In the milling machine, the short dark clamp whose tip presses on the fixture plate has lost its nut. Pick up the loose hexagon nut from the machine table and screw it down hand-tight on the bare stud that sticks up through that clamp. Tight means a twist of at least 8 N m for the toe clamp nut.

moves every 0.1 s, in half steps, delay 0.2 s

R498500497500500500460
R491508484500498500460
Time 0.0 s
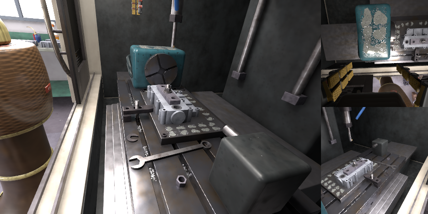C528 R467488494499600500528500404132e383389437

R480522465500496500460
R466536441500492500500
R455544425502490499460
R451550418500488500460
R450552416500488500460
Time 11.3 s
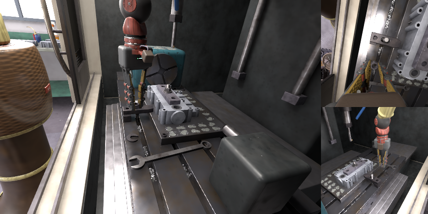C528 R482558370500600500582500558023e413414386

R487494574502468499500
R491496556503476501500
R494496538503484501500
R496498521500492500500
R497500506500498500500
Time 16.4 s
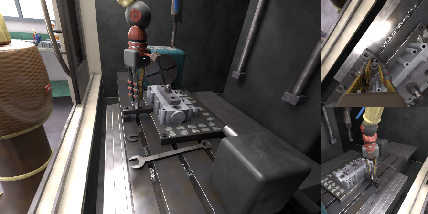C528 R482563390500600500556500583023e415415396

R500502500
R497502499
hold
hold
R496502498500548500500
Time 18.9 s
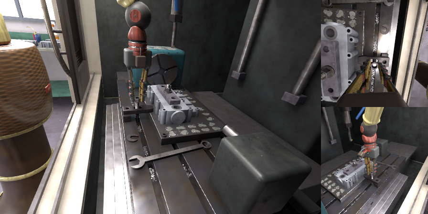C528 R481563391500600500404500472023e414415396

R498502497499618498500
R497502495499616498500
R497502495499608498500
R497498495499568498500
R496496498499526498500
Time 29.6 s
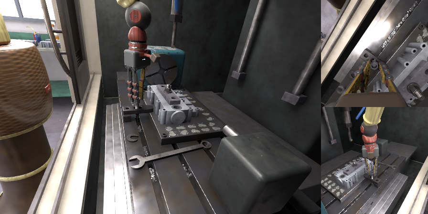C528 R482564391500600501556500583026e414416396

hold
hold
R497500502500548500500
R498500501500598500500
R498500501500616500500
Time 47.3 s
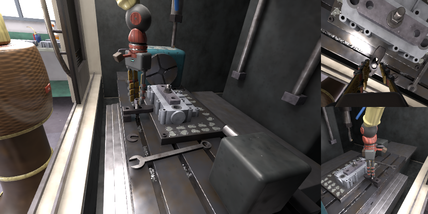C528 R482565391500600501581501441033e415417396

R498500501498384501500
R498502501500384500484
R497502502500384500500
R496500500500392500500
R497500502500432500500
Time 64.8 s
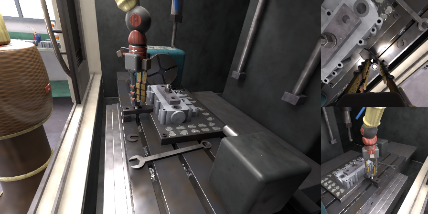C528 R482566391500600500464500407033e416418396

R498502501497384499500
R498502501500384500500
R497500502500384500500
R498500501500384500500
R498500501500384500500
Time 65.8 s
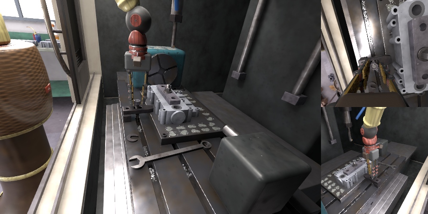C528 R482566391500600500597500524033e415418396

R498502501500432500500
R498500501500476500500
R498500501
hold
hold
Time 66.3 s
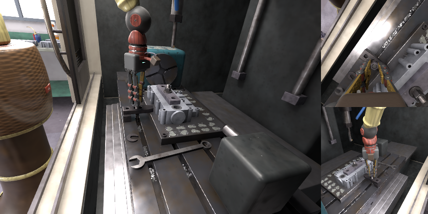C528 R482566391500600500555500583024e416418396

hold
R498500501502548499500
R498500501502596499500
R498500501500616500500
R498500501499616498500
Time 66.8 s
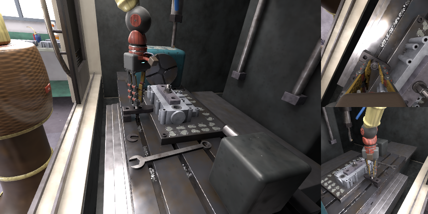C528 R482566391500600500581500559023e416418396

R498500501499616498500
R498500501501616497500
R498500501501618497500
R499500503499618498500
R499500503500616500500
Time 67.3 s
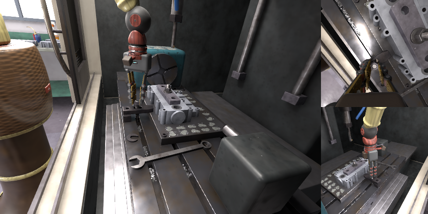C528 R481566391500600500590500455023e415418396

R498500501501616497500
R498500501499616498500
R500500500500616500500
R500500500502616499500
R500500500499618498500
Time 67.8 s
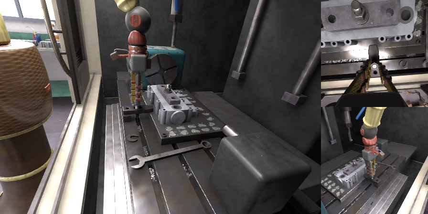C528 R481566391499600500502500400023e416418396

R500500500499618498500
R500500500501616497500
R500500500501616497500
R500500500499616498500
R500500500499616498500
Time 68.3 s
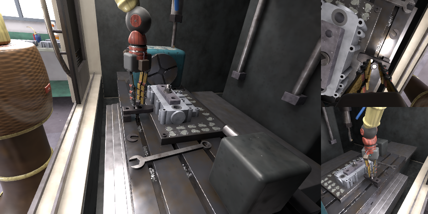C528 R481566391499600500418500443023e416418396

R498500501501618497500
R498500501501618497500
R498500501499616498500
R498500501499616498500
R498500501499608498510
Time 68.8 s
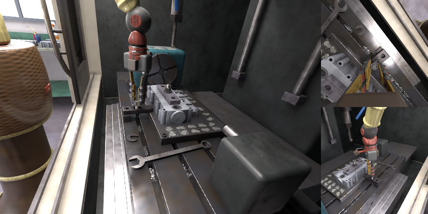C528 R482567391499600501411499546023e415418396

R498498501499568498500
R498498501499526498500
hold
hold
hold
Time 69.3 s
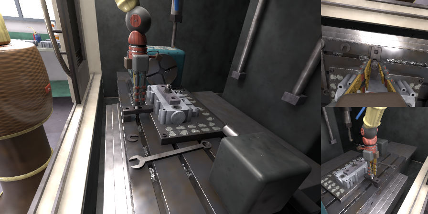C528 R482566391500600501456500590028e415418396

R496502500500490500500
R496502500500450500500
R498502501498408501500
R498502501498388501500
R498502501500384500500
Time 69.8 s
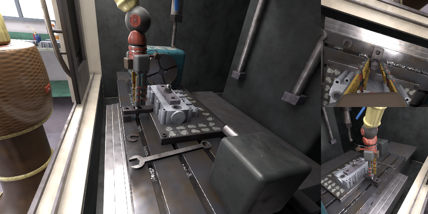C528 R482566391500600500435500576033e415418396

R497500502500384500500
R496500500500384500500
R497500502500384500500
R498502501500384500500
R498502501500384500500
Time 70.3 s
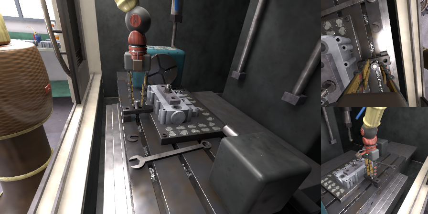C528 R481566391500600500405500467034e415418396

R497500499498384501500
R498500501498384501500
R498500501500384500500
R497502502500384500500
R498500501500384500500
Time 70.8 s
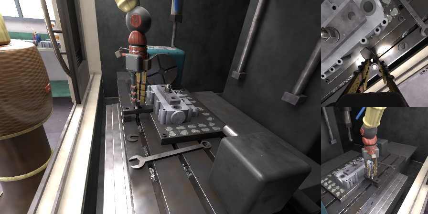C528 R482566391500600500474500403033e415418396

R498500501500384500500
R498500501500384500500
R497502502499384498500
R497502502499384498500
R497500502498384501500
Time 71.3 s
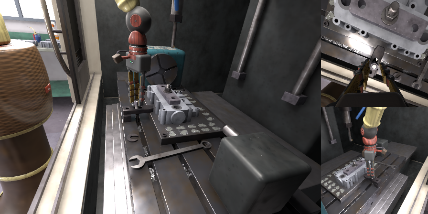C528 R482567391500600500581500441033e415418396

R498500501498384501500
R498500501500384500500
R497500499500384500484
R497500499500384500500
R498502501500392500500
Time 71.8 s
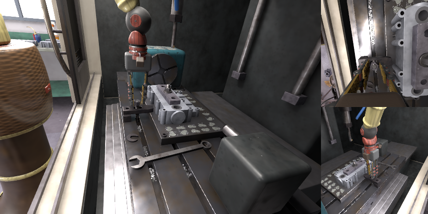C528 R482566391500600500590500544033e415418396

R497502502500432500500
R497500502
hold
R498500501499500498500
hold
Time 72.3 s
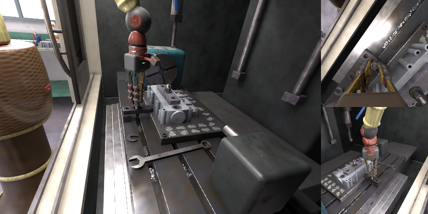C528 R482567391500600500556500583024e415418396

hold
R498500501500548500500
R498500501502598499500
R498500501502616499500
R498500501500616500500
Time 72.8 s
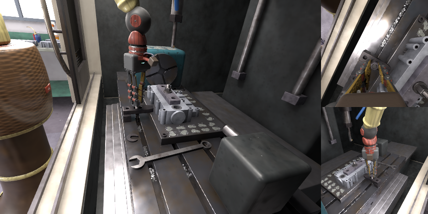C528 R481567391500600500581500559023e415418396

R498500501499616498500
R498500501501616497500
R498500501502616499500
R498500501501618497500
R498500501499618498500
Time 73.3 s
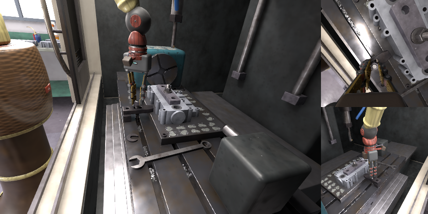C528 R481567391500600500590501456023e415418396

R498500501500616500500
R498500501500616500500
R498500501499616498500
R500500500499616498500
R500500500501616497500
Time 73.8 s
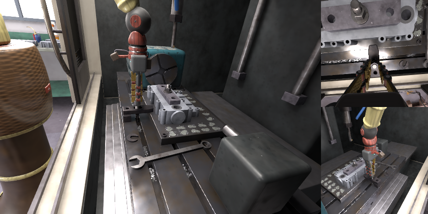C528 R481567391500600500513500401023e415418396

R500500500501618497500
R500500500500618500500
R500500500499616498500
R500500500499616498500
R500500500501616497500
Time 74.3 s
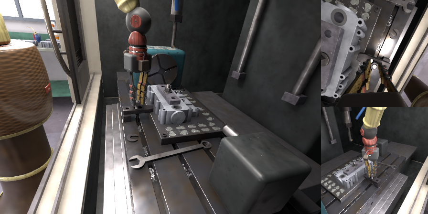C528 R481567391500600500412500452023e415419396

R498500501501616497500
R498500501499616498500
R498500501499618498500
R498500501499618498500
R498500501499608498510
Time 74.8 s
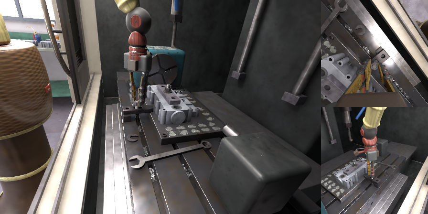C528 R482567391499600500411499546023e415419396

R498500501499568498500
hold
hold
R498500501499500498500
hold
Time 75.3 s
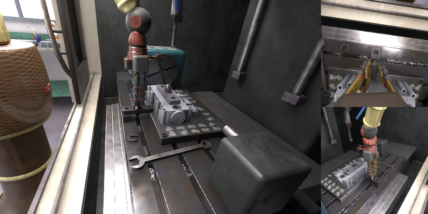C528 R482567391500600500456500590025e415419396

R496500500500492500500
R496500500500452500500
R498502501500408500500
R498502501500388500500
R498500501500384500500
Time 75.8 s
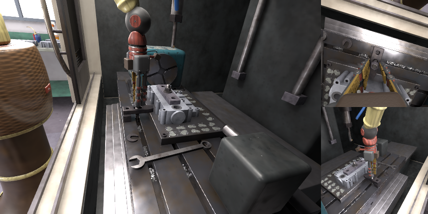C528 R482567391500600500435500576033e415419396

R497500502500384500500
R497500502498384501500
R498500501498384501500
R498500501500384500500
R497502499500384500500
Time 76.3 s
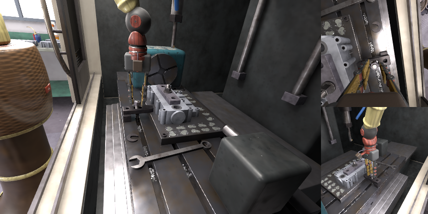C528 R482567391500600500405500468033e415419396

R497502499500384500500
R498500501500384500500
R498500501500384500500
R497500502500384500500
R497502502500384500500
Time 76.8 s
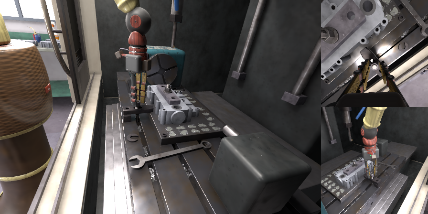C528 R482567391500600500474500403033e415419396

R498502501499384498500
R498500501499384498500
R498500501498384501500
R497500502498384501500
R498500501500384500500
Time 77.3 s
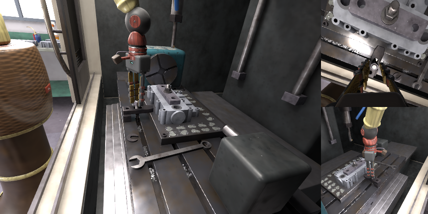C528 R482567391500600500581500441033e415419396

R498500501500384500500
R498500501500384500500
R497502502500384500484
R497502502499384498500
R498502501499390498500
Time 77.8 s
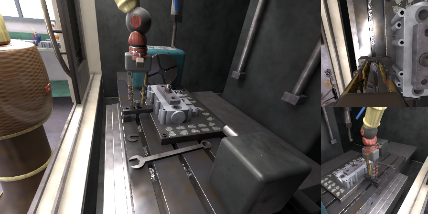C528 R482567391500600500594500534033e415419396

R498500501500432500500
R497500499500476500500
hold
R498500501
hold
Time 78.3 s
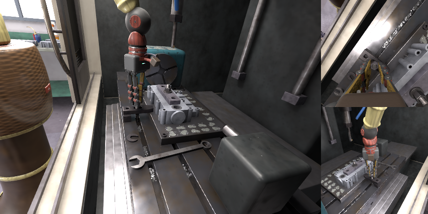C528 R482567391500600500555500583024e415419396

hold
R498500501500550500500
R498500501500598500500
R498500501500614500500
R498500501500616500500
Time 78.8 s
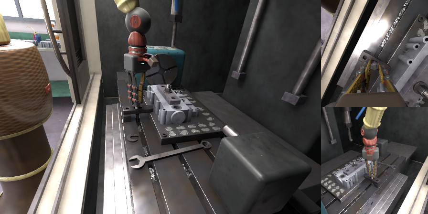C528 R482567391500600500581500559023e415419396

R498500501500616500500
R499500503502616499500
R499500503501616497500
R499500503500618500500
R499500503502618499500
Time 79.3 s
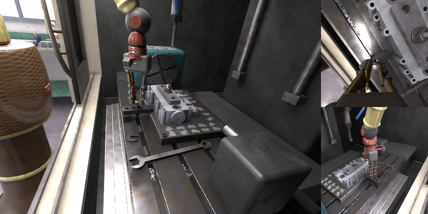C528 R481567391500600500590500456023e415419396

R499500503501616497500
R501500502499616498500
R501500502501616497500
R500500500501616497500
R500500500499618498500
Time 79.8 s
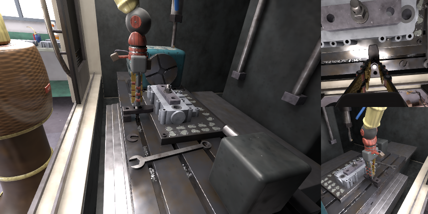C528 R481567391500600500502500400023e415419396

R500500500499618498500
R500500500501616497500
R500500500499616498500
R500500500499616498500
R500500500501616497500
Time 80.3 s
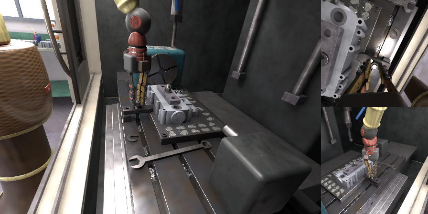C528 R481567391499600500418500443023e415419396

R500500500499618498500
R500500500499618498500
R497500499499616498500
R497500499499616498500
R497500499499608498510
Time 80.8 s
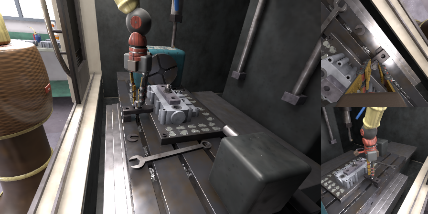C528 R482567391499600500411499546023e415419396

R497500499499568498500
R498498501499526498500
hold
hold
hold
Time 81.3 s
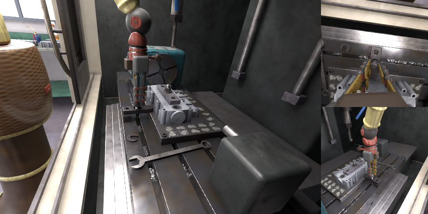C528 R482567391500600500456500590028e415419396

R497502502500492500500
R497502502500450500500
R497502499500408500500
R497502499500388500500
R498500501500384500500
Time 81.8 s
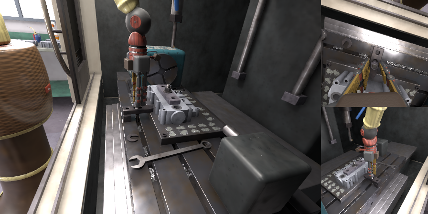C528 R482567391500600500428500569033e415419396

R497500502500384500500
R498500501499384498500
R498502501499384498500
R497500502498384501500
R497500502498384501500
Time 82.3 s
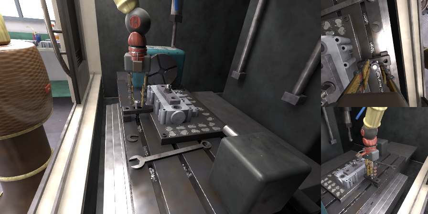C528 R482567391501600500402501478033e415419396

R498500501500384500500
R497502499500384500500
R497502499498384501500
R498500501498384501500
R499500503500384500500
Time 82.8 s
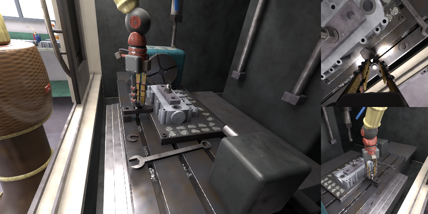C528 R482567390500600500485500401033e415419396

R498500501500384500500
R496500500500384500500
R497500502500384500500
R498502501500384500500
R498502501499384498500
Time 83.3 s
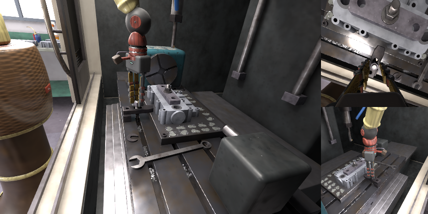C528 R481567391500600501581500441033e415419396

R498500501499384498500
R497500502498384501500
R498500501498384501484
R498500501500384500500
R498500501500392500500
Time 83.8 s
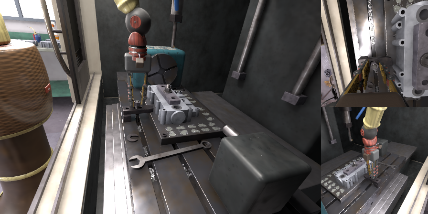C528 R482567391500600500594500534033e415419396

R497500502500432500500
R497502502500474500500
Re513484499
Re513484499
R498500501
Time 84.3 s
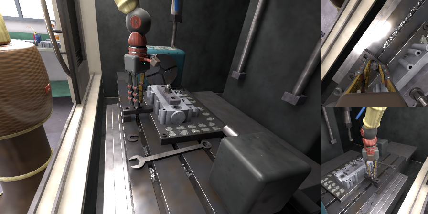C528 R481567391500600500555500584024e415419396

hold
hold
R498500501499550498500
R498500501499598498500
R498500501502616499500
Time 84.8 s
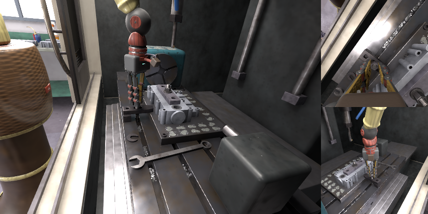C528 R481567391500600500559500581023e417418396

R498500501502616499500
R498500501499616498500
R498500501499616498500
R498500501501616497500
R498500501501616497500
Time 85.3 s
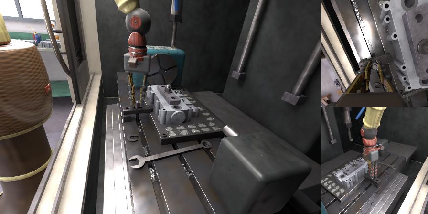C528 R481567391500600500599500487023e417418396

R498500501500618500500
R498500501500618500500
R498500501499616498500
R498500501499616498500
R498500501501616497500
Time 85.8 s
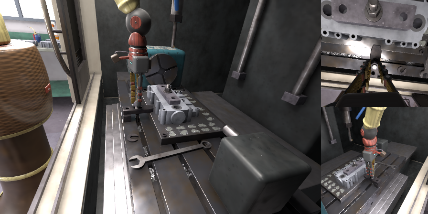C528 R481568391499600500524500403023e417418396

R498500501499616498500
R498500501499618498500
R498500501501618497500
R498500501499616498500
R498500501499616498500
